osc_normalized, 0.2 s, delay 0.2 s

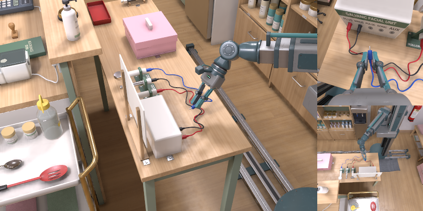R 317 545 88, -20 61 -77, 95 30 -1, 11. Camera -562 936 988, 70 -19 -69, -29 -96 -3

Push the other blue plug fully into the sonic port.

[0.016, 0.095, -0.087, -0.003, 0.005, -0.111, 1.00]
